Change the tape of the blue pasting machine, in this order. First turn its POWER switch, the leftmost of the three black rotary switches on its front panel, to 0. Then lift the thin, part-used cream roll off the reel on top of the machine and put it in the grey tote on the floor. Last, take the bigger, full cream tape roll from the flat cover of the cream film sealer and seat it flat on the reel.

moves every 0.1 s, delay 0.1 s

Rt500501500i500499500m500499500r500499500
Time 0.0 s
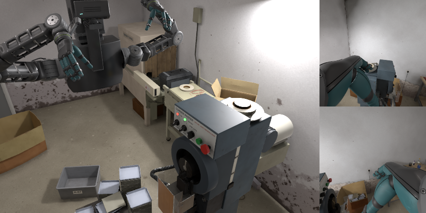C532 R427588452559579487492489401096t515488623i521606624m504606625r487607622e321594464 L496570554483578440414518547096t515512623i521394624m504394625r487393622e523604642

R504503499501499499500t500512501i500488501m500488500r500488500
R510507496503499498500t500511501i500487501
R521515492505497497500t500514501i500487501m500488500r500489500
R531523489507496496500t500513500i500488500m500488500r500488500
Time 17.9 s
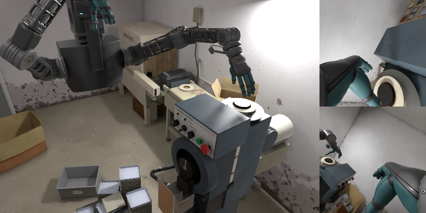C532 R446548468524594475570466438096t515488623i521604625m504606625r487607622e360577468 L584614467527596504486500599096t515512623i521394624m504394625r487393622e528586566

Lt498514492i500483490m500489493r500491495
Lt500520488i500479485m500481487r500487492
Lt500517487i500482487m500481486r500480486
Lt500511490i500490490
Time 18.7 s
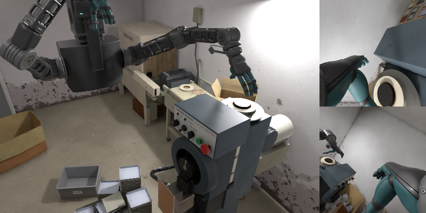C532 R446548468524594475570466438096t515488623i521604625m504606625r487607622e360577468 L584614467527596504486500599096t515536607i521370608m504370609r487370606e528586566

hold
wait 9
L503507501
L505515502
L509526503
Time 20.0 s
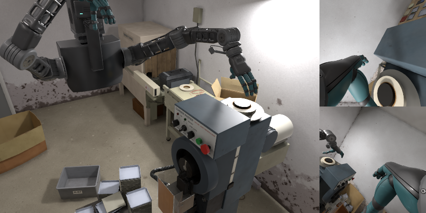C532 R446548468524594475570466438096t515488623i521604625m504606625r487607622e360577468 L585615467527596504486500599096t515537607i521370607m504370608r487369604e528587566

L511532503
L512534503
L510532503499501500500
L506528502
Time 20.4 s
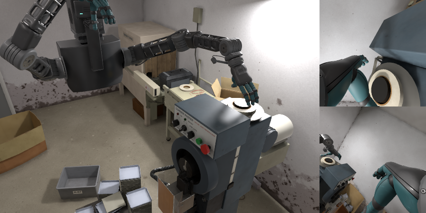C532 R446548468524594475570466438096t515488623i521604625m504606625r487607622e360577468 L589627468527596504486500599096t515537607i521370607m504370608r487369604e531591568

L503524502
L502517500
L501513500
hold
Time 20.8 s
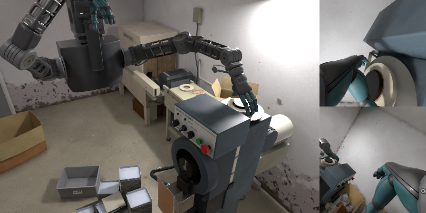C532 R446548468524594475570466438096t515488623i521604625m504606625r487607622e360577468 L591637469527596503487500599096t515537607i521370607m504370608r487369604e533595570

L500502500
hold
Lt500492507i500512510m500512510r500512510
Lt500488509
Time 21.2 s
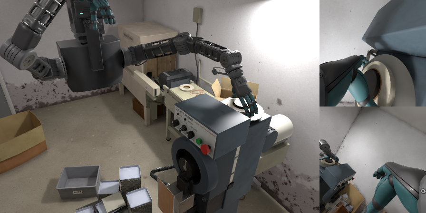C532 R446548468524594475570466438096t515488623i521604625m504606625r487607622e360577468 L591639469527596503487500599096t515537607i521371607m504370609r487369605e533596570

Lt500489508i500512509m500513509r500513510
Lt501500501i500512508m500513508r500513508
Lt500501498i500503501m500501500r500505503
Lt500498500i500502500
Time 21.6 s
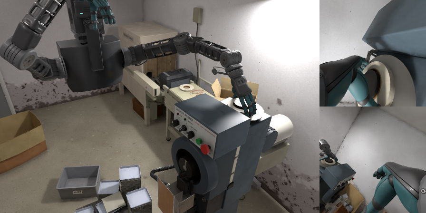C532 R446548468524594475570466438096t515488623i521604625m504606625r487607622e360577468 L591639469528596503487501599096t515531613i521383618m504385621r487387618e533596570

Lt500493504i500503501m500499499r500502501
Lt500490506i500502501m500503501
Lt500493504i500503502
Lt500494503i500505503m500504502
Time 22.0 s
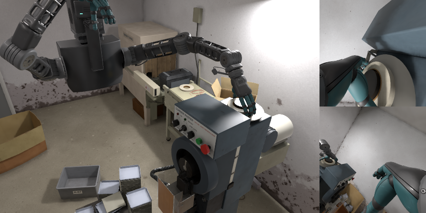C532 R446548468524594475570466438096t515488623i521604625m504606625r487607622e360577468 L591639469527596503487500599096t515525616i521383617m504384620r487388619e533596570

Li500507503m500505502r500503501
Lt499496501i500508504m500506502
Lt498496501i500509504
Lt498496501m501507502r501504501
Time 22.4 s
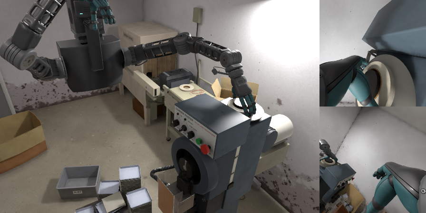C532 R446548468524594475570466438096t515488623i521604625m504606625r487607622e360577468 L591639469527596503487501599096t516522617i521383618m503385620r487388619e533596570

L500498500t497496501i500510504
L500495500t497495501i500511504m501508502
L500488500
L500482500t496494502i499512504m501509502r500505502
L498476501
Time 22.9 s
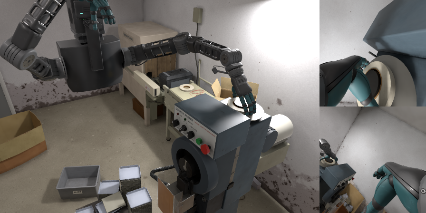C532 R446548468524594475570466438096t515488623i521604625m504606625r487607622e360577468 L591637469527596503487500599096t516521617i522383618m504385620r488388619e533595570

L493472503t496493503i499512505m501510503r501506502
L488467506t497491503i499512505r501506502
L483464509
L483467510t497488504i498513505r501506502
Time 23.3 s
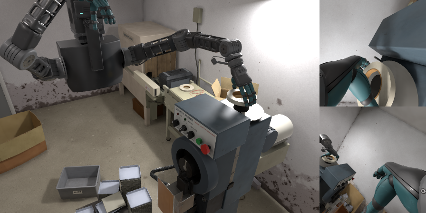C532 R446548468524594475570466438096t515488623i521604625m504606625r487607622e360577468 L589627470527596503487501599096t515523617i522384618m504385621r488389619e532590571

L486475508
L491486504t497486504i498514505m500511502r501507502
hold
L499499500
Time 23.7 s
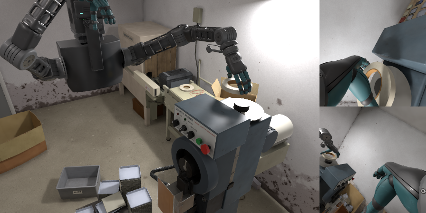C532 R446548468524594475570466438096t515488623i521604625m504606625r487607622e360577468 L583614473528596503487501599096t515523617i522384618m504386621r488389620e531585576

hold
hold
hold
hold
hold
Lt496488504m501511502r501508502
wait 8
Lt496488503i499512504m502511502r501508503
hold
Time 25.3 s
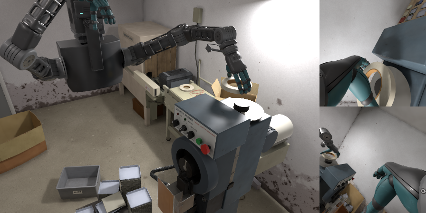C532 R446548468524594475570466438096t515488623i521604625m504606625r487607622e360577468 L582614473527596503487501599096t515523617i521385619m504386621r487390620e530585576

hold
Li498513505r501511503
hold
hold
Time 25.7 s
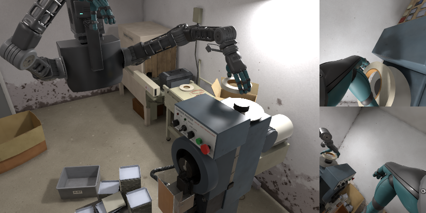C532 R446548468524594475570466438096t515488623i521604625m504606625r487607622e360577468 L582614473527596503487501599096t515522617i521384618m504386621r487390620e530585576

hold
hold
Lm501512503
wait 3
B500500501
B500499505
B500498512
B500497520
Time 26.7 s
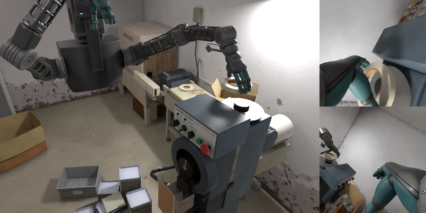C532 R446548468524594475571466438096t515488623i521604625m504606625r487607622e361577468 L583614474527596503486501599096t515522617i521384618m504386622r487390620e530585576

B500496527
B500495533
Lm501513502r502512503 B500494539
B499493545
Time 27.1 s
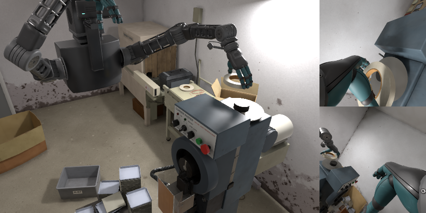C532 R452548471526594477575466444096t515488623i521604625m504606625r487607622e367577464 L588614488527596505479501598096t515522617i521384618m504386622r487390620e528585585

B499492551
B499491557
B498490562
B497489566
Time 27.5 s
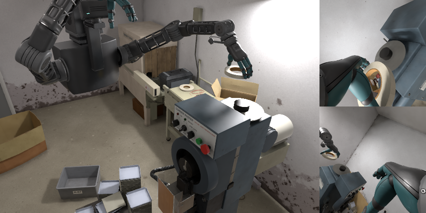C532 R464548478529594481583466455096t515488623i521604625m504606625r487607622e381577459 L596614515526596509464501593096t516522617i521384618m504386622r488390620e522585603

B496488570
B495487574
B495486578
B494486581
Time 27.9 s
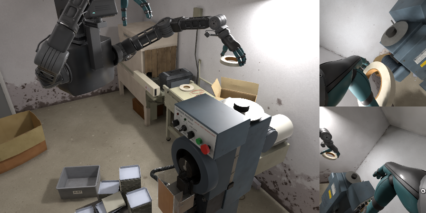C532 R477548492532594488590466473096t515488623i521604625m504606625r487607622e400577456 L598614555524596514446501584096t516522617i521384618m504386622r488390620e508585626

Li499512504 B492486583
B491486584
B490486585
B489487586
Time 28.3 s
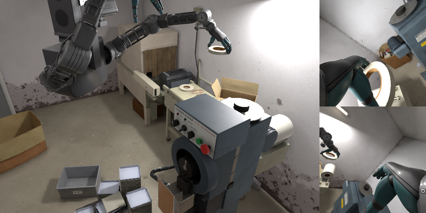C532 R486548509534594495594466493096t515488623i521604625m504606625r487607622e421577458 L591614597520596519429501571096t516522617i521385618m504386622r488390620e485585650

B488488586
B488489585
B488489584
B487490582
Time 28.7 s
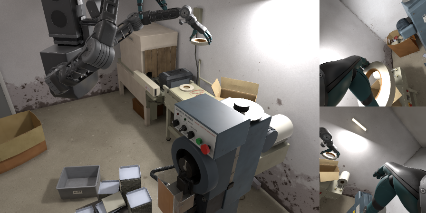C532 R491548536534594504592466520096t515488623i521604625m504606625r487607622e440577468 L567614650514596524412501548096t516522617i521385618m504386622r488390620e453585669

B487492580
B487494578
B488495574
B489495570
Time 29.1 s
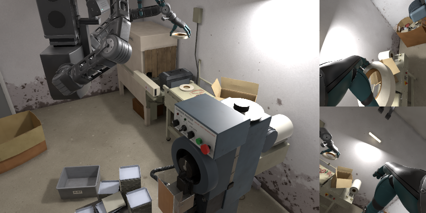C532 R488548561532594512584466542096t515488623i521604625m504606625r487607622e455577482 L534614690508596526403501525096t516522617i521385618m504386622r488390620e420585681

L501500499500500501500 B489496565
Lt494489504m501514503 B490497561
L500499500 B491498556
B492499550
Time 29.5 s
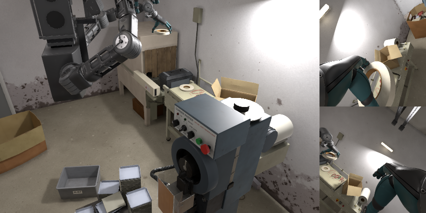C532 R481548581529594518574466557096t515488623i521604625m504606625r487607622e465577498 L501614717502596527400500505096t516523617i521385618m504386622r488390620e391585685

Li499510504m501512503r501509503 B493499544
B495499538
Lt495487504m501512502r501508502 B496500532
Lr501506502 B496500526
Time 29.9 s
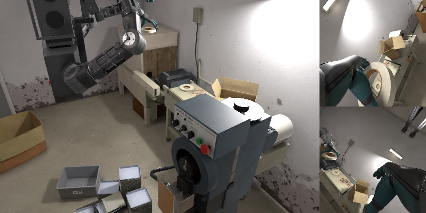C532 R474548595526594522566466567096t515488623i521604625m504606625r487607622e469577510 L475614732498596527400500492096t515524617i521386619m504387622r488391621e371585685

L500500500 B497500519
B498500511
hold
hold
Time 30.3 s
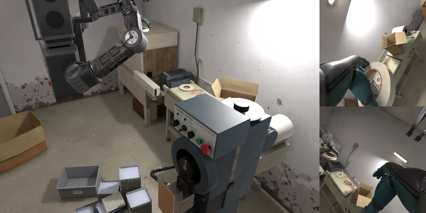C532 R470548601525594524562466571096t515488623i521604625m504606625r487607622e470577515 L463614738496596527401500486096t514524617i522385619m504387622r488390621e362585685

hold
hold
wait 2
R500501500 L500500500t497488504r501508502
R500503500 L500503500
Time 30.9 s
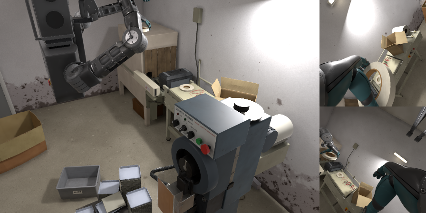C532 R470548601525594524562466571096t515488623i521604625m504606625r487607622e470577515 L463614737496596527401500486096t514524617i522385619m504387622r488390621e362585685

R500506500e500507500 L500506500e500507500
R500510500e499511501 L500510500e501512500
R500514500e499515501 L500514500e501515499
R500516500e499517500 L500516500e500517499
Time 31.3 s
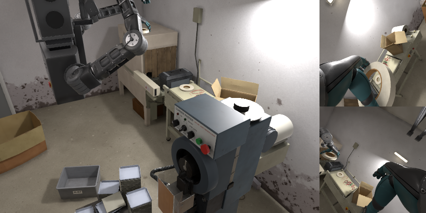C532 R470552601525594524562466571096t515488623i521604625m504606625r487607622e471580515 L463618737496596527401500486096t515524617i521385619m504387622r488390621e362588685

R500520500e500520500 L500520500e500521500
R500523500e501522499 L500523500e499522501
R500527500e503524498 L500526500e498522501
R500526500e502523499 L500525500e498521501
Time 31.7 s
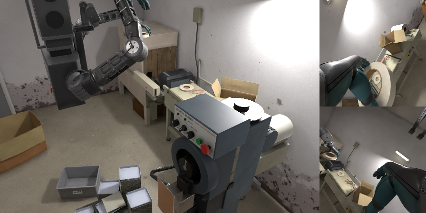C532 R470561601525594524562466571096t515488623i521604625m504606625r487607622e471588515 L464627737496596527401500486096t515524617i521385619m504387622r488390621e362596685

R500522500e500521500 L500521500e499520500
R500519500e499520500 L500519500e500520500
R500519500e499520501 L500519500e500521500
R500520500e500520501 L500521500e500521500
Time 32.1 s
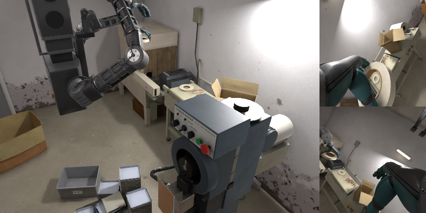C532 R470571601525594524562466571096t515488623i521604625m504606625r487607622e471598515 L464636737496596527401500486096t515524617i521385619m504387622r488390621e362605685

R500520500e500520500 L500520500e500520500
R500521500e500520500 L500520500e500520500
R500520500e500520500 L500519500e500520500
R500520500e500520500 L500519500e500520500
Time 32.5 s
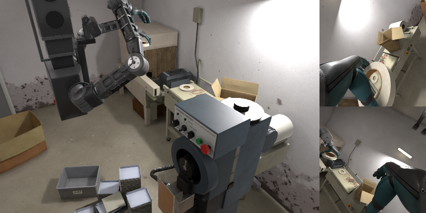C532 R470580601525594524562466571096t515488623i521604625m504606625r487607622e471606515 L464645737496596527401500486096t515524617i521385619m504387622r488390621e362614685

R500519500e499519500 L500519500e500519500
R500519500e499519500 L500519500e500519499
R500521500e500521500 L500521500e500521500
R500521500e500521501 L500521500e500521500
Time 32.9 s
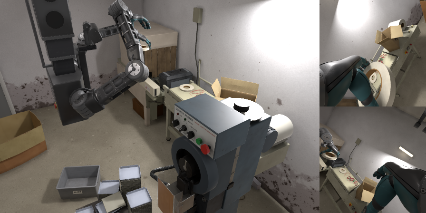C532 R470588601525594524562466571096t515488623i521604625m504606625r487607622e471615515 L463654737496596527401500486096t515524617i521385619m504387622r488390621e362623685

R500520500e500521501 L500520500e500521500
R500520500e499520500 L500519500t497488504i499509503m500513502r501507502e500520500
R500522500e500521500 L500522500e500521500
R500521500e500521500 L500521500e500521500
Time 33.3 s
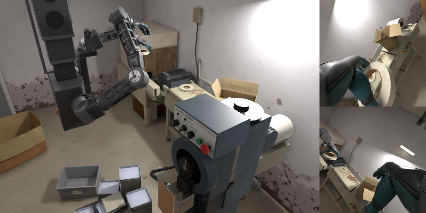C532 R470597601525594524562466571096t515488623i521604625m504606625r487607622e471624515 L463663737496596527401500486096t515524617i521385619m504387622r488390621e362632685

R500520500e500520500 L500519500e500521500
R500519500e499519500 L500518500e500520500
R500521500e500520500 L500521500e500520500
R500520500e500520501 L500520500e500520500
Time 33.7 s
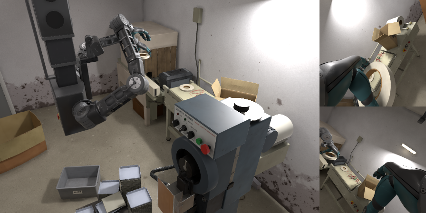C532 R470606600525594524562466571096t515488623i521604625m504606625r487607622e471633515 L463671737496596527401500486096t516524617i521385619m504387622r488390621e362641685

R500520500e500520500 L500520500e500520500
R500519500e499520500 L500519500e500520500
R500521500e500521500 L500521500e500521500
R500521500e500521500 L500520500e500521500
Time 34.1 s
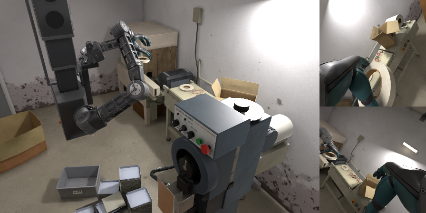C532 R470614600525594524562466571096t515488623i521604625m504606625r487607622e471641515 L463680737496596527401500486096t516524617i521385619m504387622r488390621e362649685

R500522501e500521500 L500521500e500521500
R500521500e500521500 L500521500e500521500
R500520500e500521501 L500520500e500520500
R500520500e500520500 L500520500e500520500
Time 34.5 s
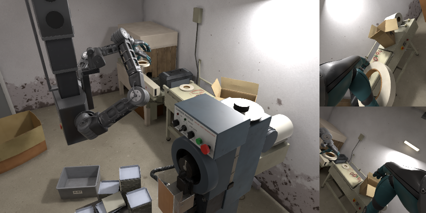C532 R470624601525594524562466571096t515488623i521604625m504606625r487607622e471650515 L463689737496596527401500486096t516524617i521385619m504387622r488390621e362658685

R500520500e500520500 L500519500t495488503m501512502e501520500
R500520500e499520500 L500520500e501520500
R500518500e499519501 L500518500e501520499
R500516500e498518502 L500515500e502519499
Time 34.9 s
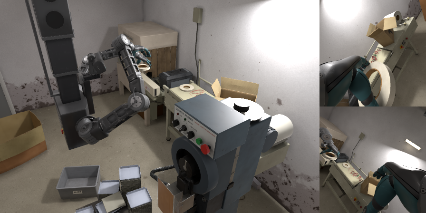C532 R470631601525594524562466571096t515488623i521604625m504606625r487607622e471659515 L463697737496596527401500486096t516523617i521385618m504386622r488390621e362667685

R500512500e498514502 L500512500e502516499
R500508500e499509501 L501508500e501510499
R500505500e500505500 L501504500e500505500
hold
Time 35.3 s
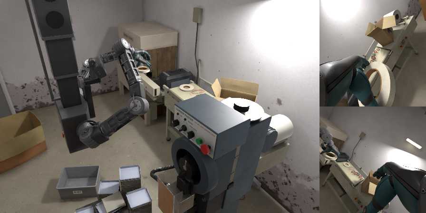C532 R470637601525594524562466571096t515488623i521604625m504606625r487607622e470665516 L464702737496596527401500486096t516522617i521385618m504386622r488390621e362674685

hold
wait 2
R500501500 L500501500
R500504500e500503500 L500504500e500503500
R500507500e500507500 L500507500e500507500
